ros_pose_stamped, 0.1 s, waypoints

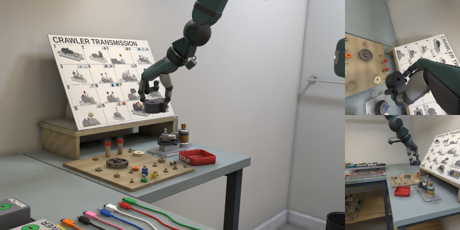R 634 -24 172, 9 -26 -96, 95 30 0, 28, tips 15 17 124, 15 75 126, 6 45 62. Base. Camera 125 1036 336, 39 -91 -17, -92 -40 5
pose: {position: {x: 0.6342, y: -0.0240, z: 0.1720}, orientation: {x: 0.586, y: 0.798, z: -0.080, w: 0.112}}
gripper: {position: 0.0277}
thumb: {thumb_x: 0.0153, thumb_y: 0.0173, thumb_z: 0.1243}
index: {index_x: 0.0153, index_y: 0.0749, index_z: 0.1255}
middle: {middle_x: 0.0064, middle_y: 0.0451, middle_z: 0.0624}
base: {forward: 0.0000, left: 0.0000, turn_left: 0.000}

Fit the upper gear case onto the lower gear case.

pose: {position: {x: 0.6284, y: -0.1076, z: 0.1537}, orientation: {x: 0.642, y: 0.754, z: -0.089, w: 0.106}}
gripper: {position: 0.0134}
thumb: {thumb_x: 0.0161, thumb_y: 0.0331, thumb_z: 0.1218}
index: {index_x: 0.0166, index_y: 0.0589, index_z: 0.1225}
middle: {middle_x: 0.0064, middle_y: 0.0446, middle_z: 0.0631}
base: {forward: 0.0007, left: 0.0000, turn_left: -0.001}
